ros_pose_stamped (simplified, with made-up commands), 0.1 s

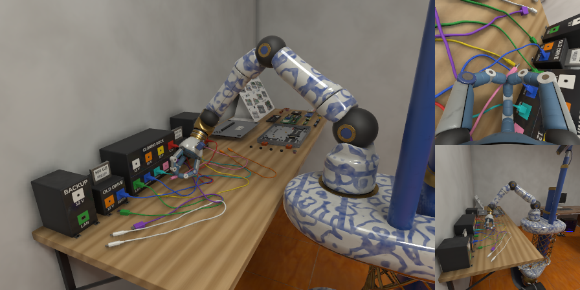R 593 102 57, 18 71 -68, 93 10 36, 4, tips 0 -11 133, 8 4 132, -9 6 133. Base. Camera 42 841 494, 43 -83 -34, -89 -45 -4
pose: {position: {x: 0.5934, y: 0.1021, z: 0.0568}, orientation: {x: -0.558, y: -0.726, z: -0.370, w: 0.159}}
gripper: {position: 0.0039}
thumb: {thumb_x: 0.0000, thumb_y: -0.0108, thumb_z: 0.1328}
index: {index_x: 0.0076, index_y: 0.0039, index_z: 0.1319}
middle: {middle_x: -0.0087, middle_y: 0.0059, middle_z: 0.1333}
base: {forward: 0.0000, left: 0.0000, turn_left: 0.000}

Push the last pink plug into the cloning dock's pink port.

pose: {position: {x: 0.5967, y: 0.0989, z: 0.0578}, orientation: {x: -0.614, y: -0.690, z: -0.360, w: 0.130}}
gripper: {position: 0.0017}
thumb: {thumb_x: 0.0000, thumb_y: -0.0096, thumb_z: 0.1319}
index: {index_x: 0.0070, index_y: 0.0042, index_z: 0.1314}
middle: {middle_x: -0.0076, middle_y: 0.0042, middle_z: 0.1322}
base: {forward: 0.0001, left: -0.0001, turn_left: 0.000}
